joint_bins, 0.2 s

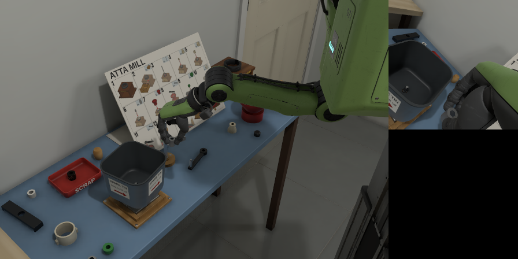R joints -12 15 118 -67 23, 427 -243 183, 7 0 -100, 96 -26 7, 9, tips 15 32 124, 24 57 126, 5 56 125, -10 41 57. Torso joints 911. Base. Camera 319 590 861, 4 -79 -61, -100 -7 2

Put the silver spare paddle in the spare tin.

138 115 124 140 103 0 128 128 128 128 128 128 128 128 128 128 128 128 128 128 128 128
